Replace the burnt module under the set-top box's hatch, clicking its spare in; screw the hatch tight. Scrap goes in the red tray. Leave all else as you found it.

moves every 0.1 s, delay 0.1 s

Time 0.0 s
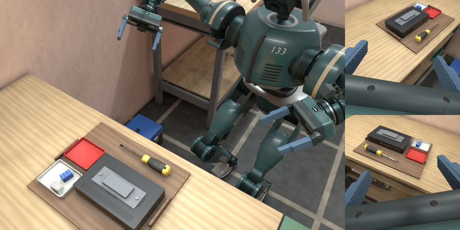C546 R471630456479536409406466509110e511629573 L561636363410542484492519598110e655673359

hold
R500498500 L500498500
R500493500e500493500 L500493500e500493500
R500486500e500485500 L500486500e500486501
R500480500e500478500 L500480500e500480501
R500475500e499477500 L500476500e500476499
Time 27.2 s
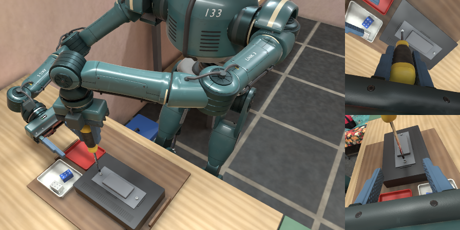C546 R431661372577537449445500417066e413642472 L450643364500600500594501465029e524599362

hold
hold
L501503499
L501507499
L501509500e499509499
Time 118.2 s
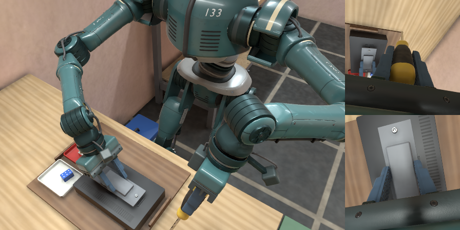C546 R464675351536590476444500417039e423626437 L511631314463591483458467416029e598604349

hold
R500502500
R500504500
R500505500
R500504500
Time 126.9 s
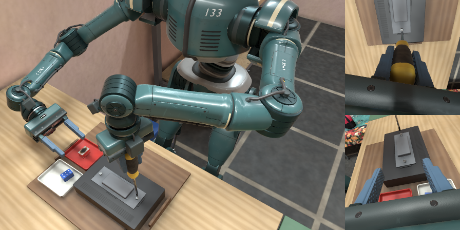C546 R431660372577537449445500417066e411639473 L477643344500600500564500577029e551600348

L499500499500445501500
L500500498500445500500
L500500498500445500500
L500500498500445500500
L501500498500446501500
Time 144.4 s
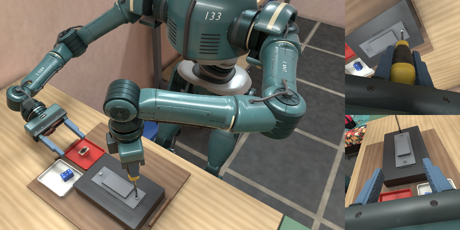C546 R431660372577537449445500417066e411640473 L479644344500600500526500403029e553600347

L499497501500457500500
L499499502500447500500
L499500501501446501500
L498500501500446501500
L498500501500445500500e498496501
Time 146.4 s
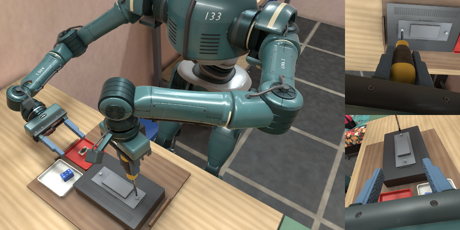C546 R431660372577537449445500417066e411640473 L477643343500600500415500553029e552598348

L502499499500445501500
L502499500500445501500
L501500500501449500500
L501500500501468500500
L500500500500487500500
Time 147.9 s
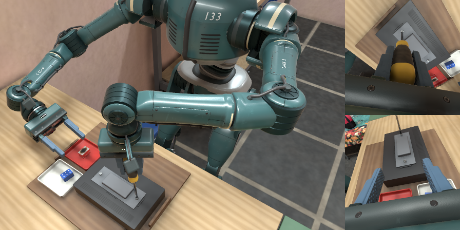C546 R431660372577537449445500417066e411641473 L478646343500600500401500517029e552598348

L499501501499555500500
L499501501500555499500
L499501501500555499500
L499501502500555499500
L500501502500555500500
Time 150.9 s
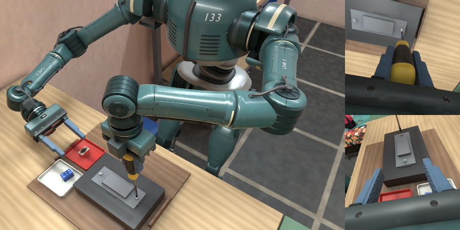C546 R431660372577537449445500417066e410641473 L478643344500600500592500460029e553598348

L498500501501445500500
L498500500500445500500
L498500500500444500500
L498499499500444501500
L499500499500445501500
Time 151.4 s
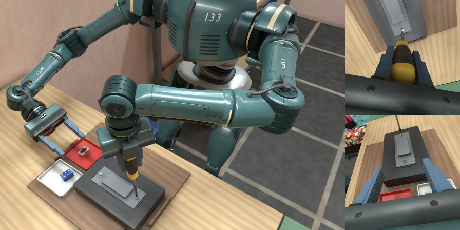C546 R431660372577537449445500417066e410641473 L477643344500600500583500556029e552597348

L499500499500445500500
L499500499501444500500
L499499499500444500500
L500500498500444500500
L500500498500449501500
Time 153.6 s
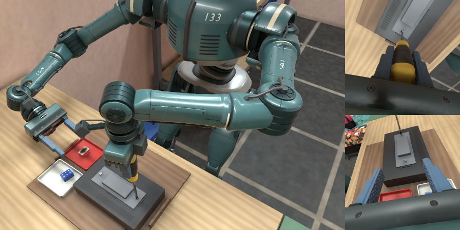C546 R431660373577537449445500417066e410641473 L477646344500600500544500590029e552599348

L501501501499554499500
L501501501499555499500
L502501500499555499500
L502501500499555500500
L502501499499556500500
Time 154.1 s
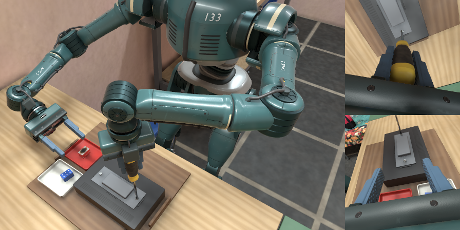C546 R431660373577537449445500417066e410641473 L478646345500600501599500514029e553600348

L501501499499553499500e501497500
L501501499499534499500
L500501500499515500500
hold
hold
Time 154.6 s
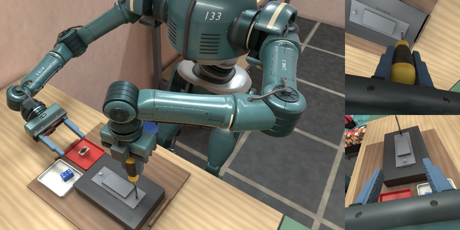C546 R431661373577537449445500417066e411641473 L478646345500600501591500458029e553599347

L500501500499495500500
L499501500499490500500
L499497499500491500500
L500492499
L499483500
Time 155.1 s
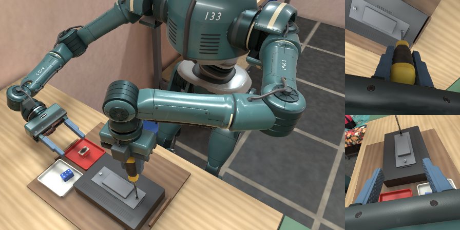C546 R431661372577537449445500417066e411641473 L478646345500600501594500466029e553598348

L497479503499498500500
L489483508500492500500
L480491514500487500500
L475497517500484500500
L473499519500484500500
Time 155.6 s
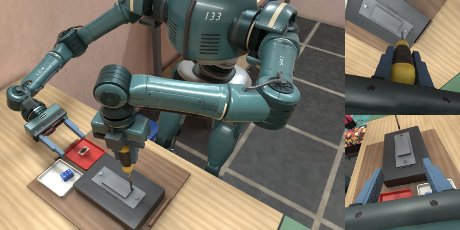C546 R431660372577537449445500417066e411640473 L472639348500600500598500479029e545595350

L473500519500483500500
L473500518500483501500
L473500518500483501500
L474499518500484501500
L475500518500484500500
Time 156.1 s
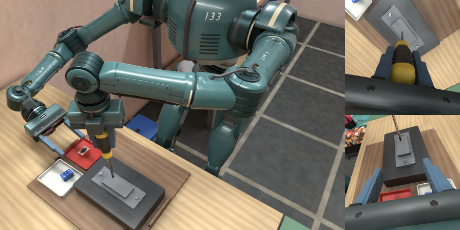C546 R431660372577537449445500417066e411640473 L458639358500600500599500510029e531594358

L477501516500486500500
L484505511500490500500
L491508506500491501500
L496507502500476501500
L498503500500458500500
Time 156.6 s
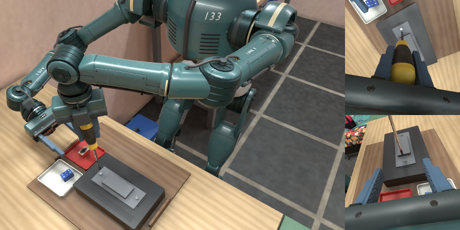C546 R431660372577537449445500417066e411641473 L449641364500600500594500534029e524595363

L498500499500448500500
L499499499500446500500
L499500498500446501500
L500500498500446501500
L500500498501446500500
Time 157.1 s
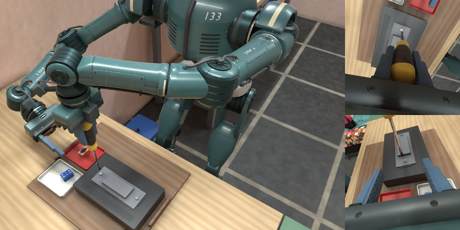C546 R431660372577537449445500417066e411641473 L449641363500600500528500596029e524594363

L500499498501447500500
L500500498500447500500
L501500498500446500500
L501500499500445500500
L501499499500449500500
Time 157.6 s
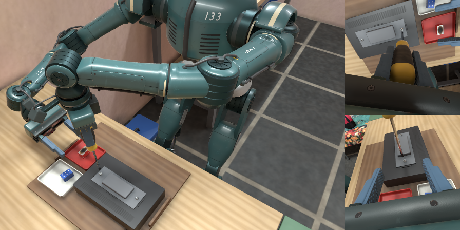C546 R431660372577537449445500417066e411641473 L449641362500600500436500577029e524593364

L501499500500468500500
L501500500500488500500
hold
hold
L500499500500514500500
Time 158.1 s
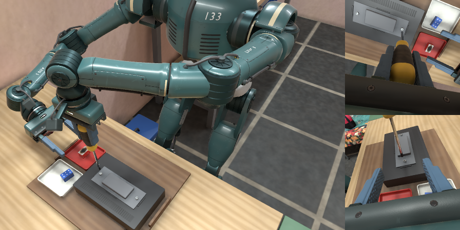C546 R431660372577537449445500417066e411641473 L449641362500600500412500547029e524593363

L499499500500527500500
L499500501500533500500
L499501501500531500500
L499503499500520500500
L499506498
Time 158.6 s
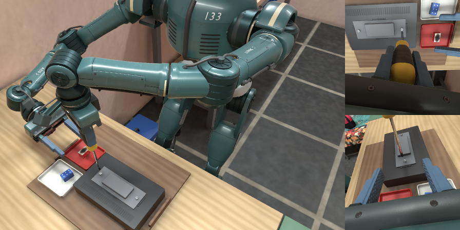C546 R431660372577537449445500417066e411641473 L449641362500600500442500582029e524594364

L500508498
L500507499
L500506500
L500506500500504500500
L500504500500522500500
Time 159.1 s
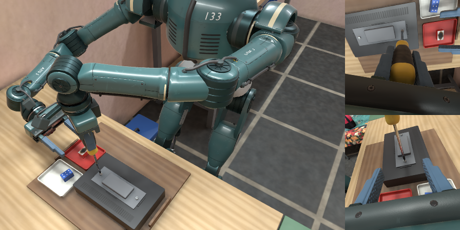C546 R431660372577537449445500417066e411641473 L449645362500600500445500583029e524596363

L500501501499541500500
L500501502499551500500
L500501501499553500500
L500501501500554499500
L501501501499554499500
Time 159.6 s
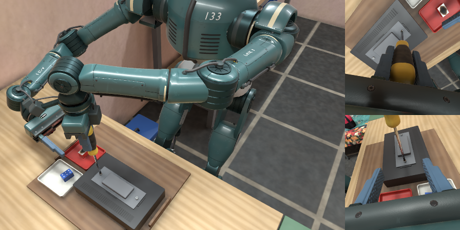C546 R431660373577537449445500417066e411641473 L449646363500600500520500598029e524596363

L501501501499553500500
L502501500499554500500
L501501500499554500500
L501501500499554499500
L501501500499554499500
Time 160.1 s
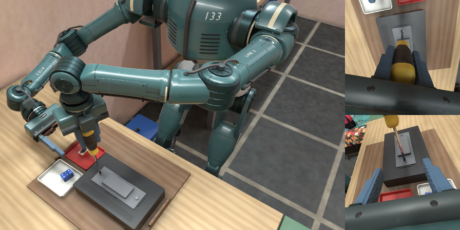C546 R431660373577537449445500417066e411641473 L449646363500600501592500539029e524597363

L502501499499554500500
L502501499499554500500
L502501498499553500500
L501501498499554500500
L501501498499554500500
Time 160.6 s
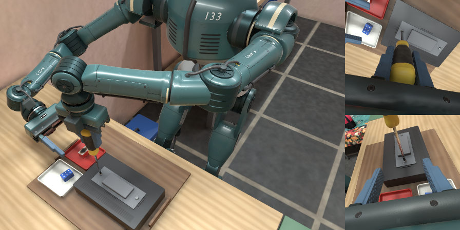C546 R431660373577537449445500417066e411641473 L450646363500600501583501445029e525597362

L500501498498553500500
L500501498499550500500
L500499498499532500500
L500496499499513500500
L500492500
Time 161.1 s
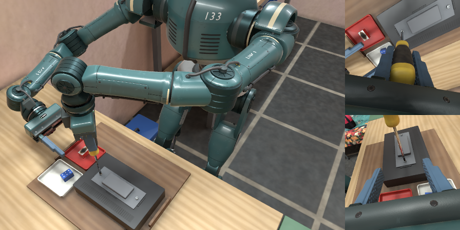C546 R431661372577537449445500417066e411641473 L451646363500600501522501402029e525597362

L500490500499496500500
L499493501500477501500
L499497501500457501500
L499499502501447500500
L499500502501446500500
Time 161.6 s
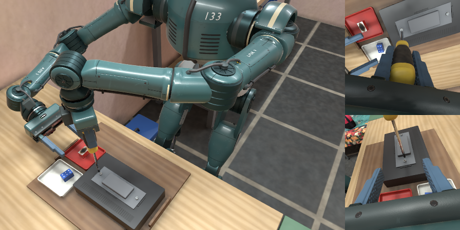C546 R431660372577537449445500417066e411641473 L450643363500600500558500419029e525595362

L498500501500446500500
L498500501500445501500
L498500501500445501500
L499500500501445500500
L498499500501445500500
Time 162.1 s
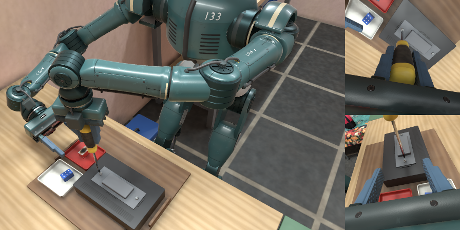C546 R431660372577537449445500417066e411641473 L449643363500600500600500505029e524595363

L498499500500446500500
L499500499500445501500
L499500499500445501500
L499500498500445500500
L499499498500445500500
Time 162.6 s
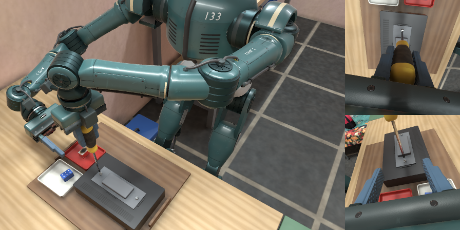C546 R431660372577537449445500417066e411641473 L449643363500600500550500586029e524594363

L500500498500445500500
L500500498500445500500
L500500498501445500500
L501499499500445501500
L501500499500445501500
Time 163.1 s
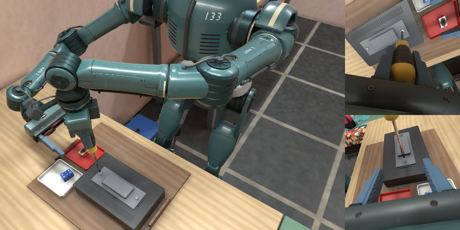C546 R431660372577537449445500417066e411641473 L449643362500600500454500589029e524594363

L501500499500445500500
L501500499501445500500
L502499499500445500500
L502499499500445500500
L502500500500449500500
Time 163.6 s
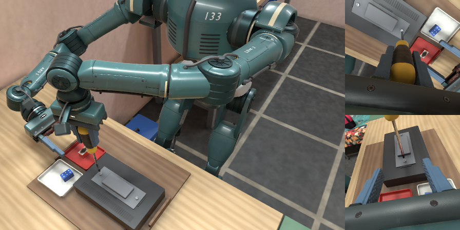C546 R431660372577537449445500417066e411641473 L449643361500600500400500510029e524593363

L501500500500468500500
L501499500500488500500
hold
hold
L500504501
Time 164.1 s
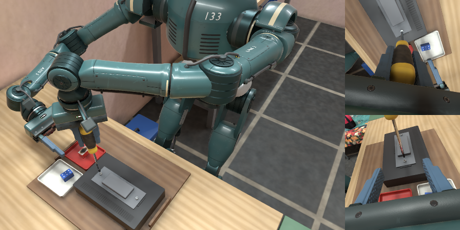C546 R431660372577537449445500417066e411641473 L450642361500600500404500471029e525592363

L500507501
L500509501
L500507500500503500500
L499504500500522500500
L498502500500542500500
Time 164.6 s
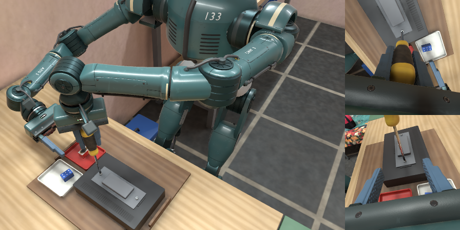C546 R431660372577537449445500417066e411640473 L450646362500600500403500476029e525594362

L498501500500553500500
L498501500500554500500
L498501501500555500500
L499501502500555500500
L499501502500555500500
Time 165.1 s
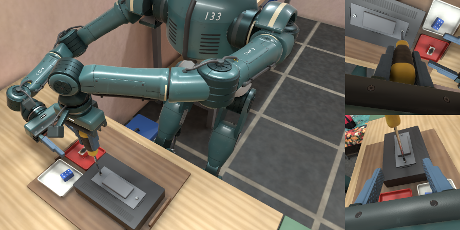C546 R431660372577537449445500417066e411641473 L449646362500600500424500565029e524595363

L499501501500555500500
L500501502500555499500
L500501502500555500500
L501501502500555500500
L501501501500555499500
